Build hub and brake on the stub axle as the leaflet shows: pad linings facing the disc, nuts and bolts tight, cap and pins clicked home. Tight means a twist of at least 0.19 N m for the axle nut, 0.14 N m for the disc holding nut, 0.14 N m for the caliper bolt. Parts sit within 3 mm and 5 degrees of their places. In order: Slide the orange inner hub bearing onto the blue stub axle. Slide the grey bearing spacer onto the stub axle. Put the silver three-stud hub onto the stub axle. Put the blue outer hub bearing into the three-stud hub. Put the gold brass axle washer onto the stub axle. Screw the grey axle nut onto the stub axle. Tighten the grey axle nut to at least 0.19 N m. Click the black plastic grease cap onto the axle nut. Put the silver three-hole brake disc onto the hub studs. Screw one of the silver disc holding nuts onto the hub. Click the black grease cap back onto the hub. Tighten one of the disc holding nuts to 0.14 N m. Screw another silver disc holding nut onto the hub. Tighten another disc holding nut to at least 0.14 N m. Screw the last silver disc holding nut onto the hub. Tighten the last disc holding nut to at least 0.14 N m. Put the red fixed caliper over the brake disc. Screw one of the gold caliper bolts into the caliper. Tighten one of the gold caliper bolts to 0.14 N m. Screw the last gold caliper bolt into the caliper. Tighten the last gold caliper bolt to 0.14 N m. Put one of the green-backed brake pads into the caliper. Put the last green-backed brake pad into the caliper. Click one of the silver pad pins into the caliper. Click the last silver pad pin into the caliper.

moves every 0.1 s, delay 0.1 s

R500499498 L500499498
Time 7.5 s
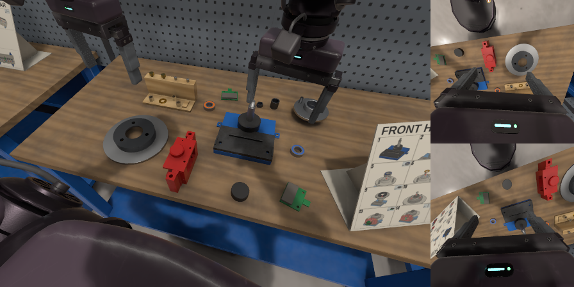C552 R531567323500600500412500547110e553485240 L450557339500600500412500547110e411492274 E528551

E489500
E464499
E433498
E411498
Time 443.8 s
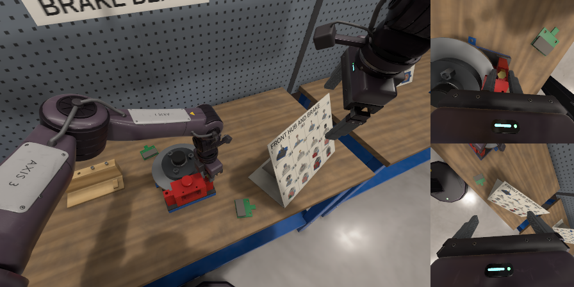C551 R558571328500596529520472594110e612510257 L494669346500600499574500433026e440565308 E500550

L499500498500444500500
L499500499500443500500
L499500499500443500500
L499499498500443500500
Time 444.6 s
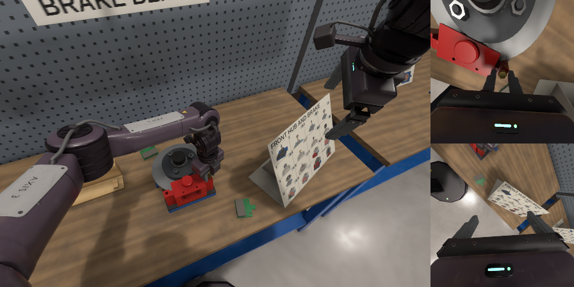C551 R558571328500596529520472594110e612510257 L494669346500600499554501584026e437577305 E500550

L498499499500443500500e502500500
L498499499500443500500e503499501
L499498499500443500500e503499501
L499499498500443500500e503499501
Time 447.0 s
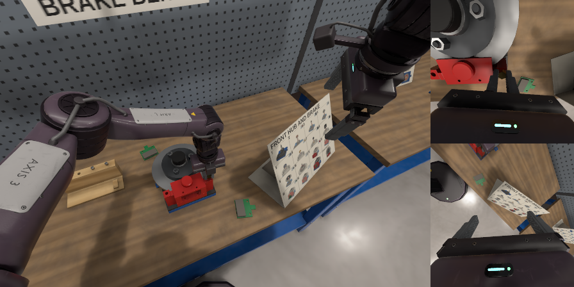C551 R558571328500596529520472594110e612510257 L494669346500600500600500505016e442560309 E500550

L499500497500557500500
L499500497500557500500e506497500
L499500497500557500500e503503500
L499500497500557499500e502501500
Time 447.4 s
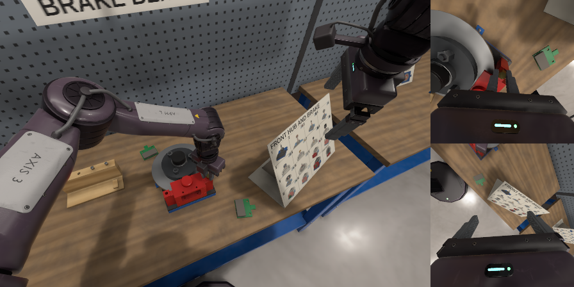C551 R558571328500596529520472594110e612510257 L494669346500600500568500427016e444556309 E500550

L498500497500557499500e502501501
L498500497500558500500e504502501
L498500498500558500500e503503500
L498500498500557500500e503503500
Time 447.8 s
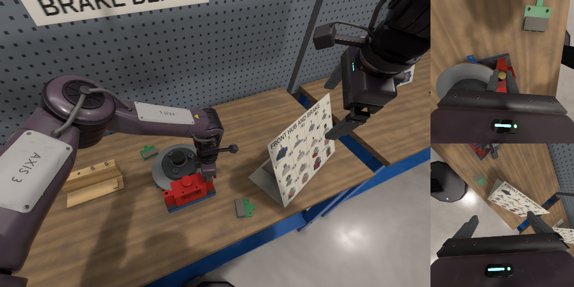C551 R558571328500596529520471594110e612510257 L494669346500600500487500401016e444556309 E500550

L498500498500557500500
L499500498500557500500
L499500498500557500500
L499500498500544500500e510493500
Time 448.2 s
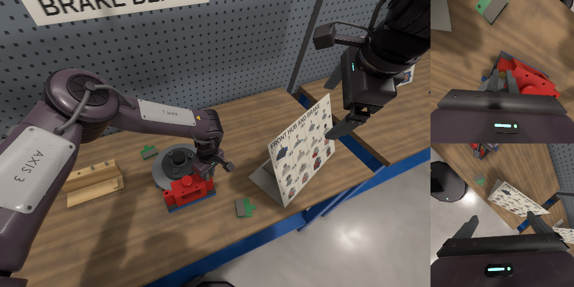C551 R558571328500596529520472594110e612509257 L494669346500600500416500446016e448551309 E500550

L498500498500521500500
hold
hold
L499500498500500500510
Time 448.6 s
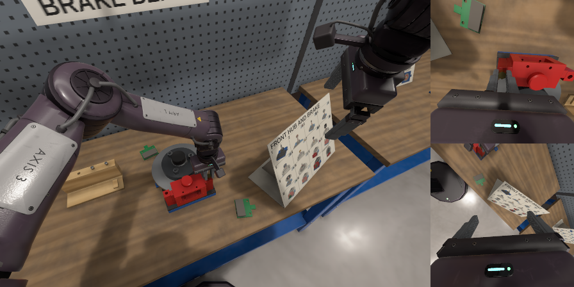C551 R558571328500596529520472594110e612509257 L494669346500600500407500463016e448550309 E500550

hold
hold
hold
L499499500501495500500
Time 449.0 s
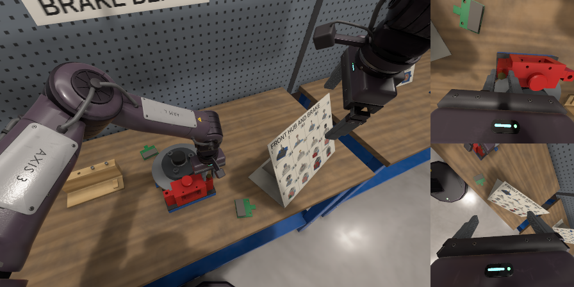C551 R558571328500596529520472594110e612509257 L494669346500600499407500464026e449550309 E500550

L499498500501476500500
L499499499500456500500
L499500499500447500500
L498499499500445500500
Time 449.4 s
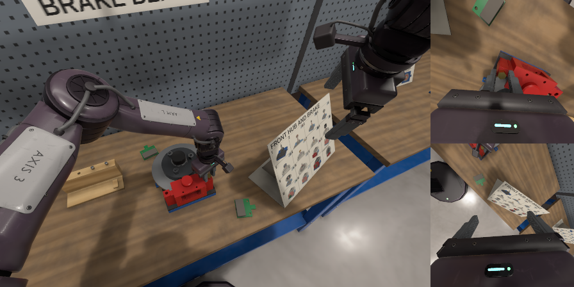C551 R558571328500596529520472594110e612509257 L494669346500600500440500420026e445555309 E500550

L499499499500445500500
L499499498500445500500
L499499498500445500500
L499499499500446500500
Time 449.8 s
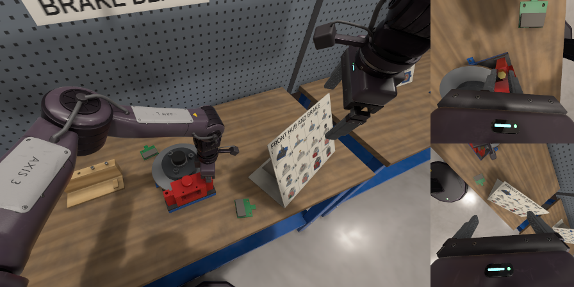C551 R558571328500596529520472594110e612510257 L494669346500600499521499402026e441562309 E500550

L499500499500446500500
L499500499500445500500
L499499499500445500500
L498499499501446500500
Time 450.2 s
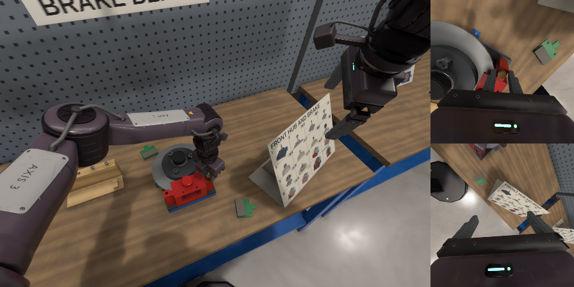C551 R558571328500596529520472594110e612510257 L494669346500600499586499450026e439569307 E500550

L499500498500446500500
L500500498500445500500
L499499499500445501500
L499499499500446500500
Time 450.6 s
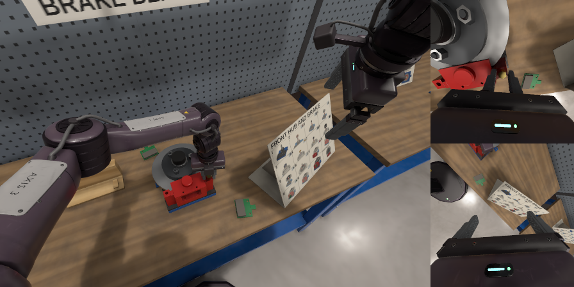C551 R558571328500596529520472594110e612510257 L494669346500600500595500531026e438575306 E500550

L499499498500446500500
L498500498500445500500e502503499
L499499499500445500500
L499499499500449500474e504498501
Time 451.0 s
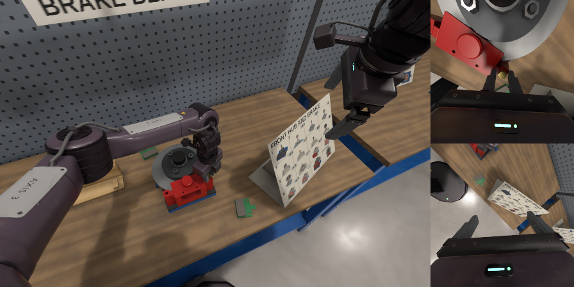C551 R558571328500596529520472594110e612510257 L494669346500600500541500591026e437578305 E500550

L499500498500469500500
L499499499500490500500
hold
L499499499500500500500
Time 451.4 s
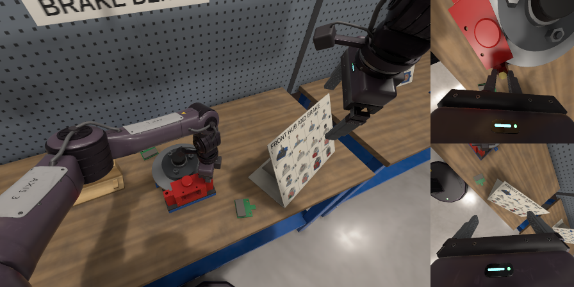C551 R558571328500596529520472594110e612510257 L494670346500600500515500599017e437577305 E500550

hold
L499499498500504500500
L499499498500524500500
L499499498500546500500
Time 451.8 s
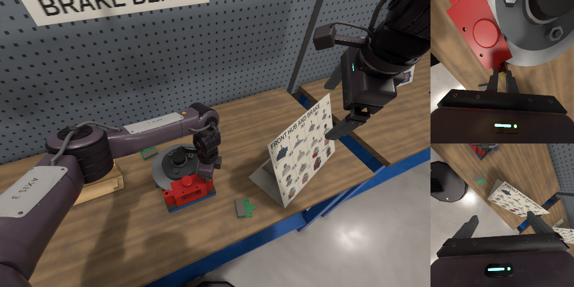C551 R558571328500596529520472594110e612510257 L494670346500600500530500595016e437576305 E500550

L499499498500555500500
L499499498500557500500
L499499498500557500500
L499499498500557500500e507484504
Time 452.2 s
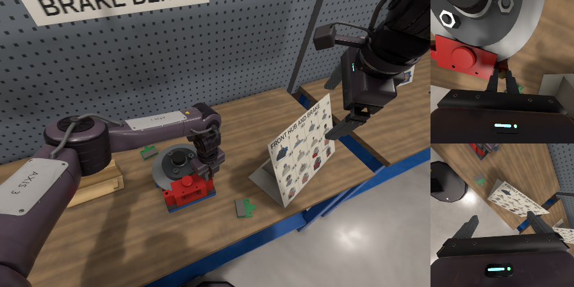C551 R558571328500596529520472594110e612510257 L494670346500600500592500540016e438571307 E500550

L499499498500557500500
L499499498500557499500
L499499498500557499500
L499499498500557500500
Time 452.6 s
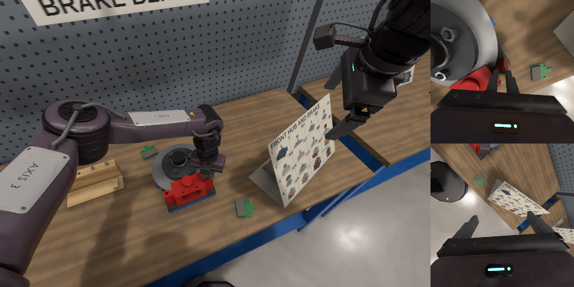C551 R558571328500596529520472594110e612510257 L494670346500600499590500455016e440564308 E500550

L499499498500556500500
L499499498500556499500
L499499498500557499500
L499499498500557500500e509490500
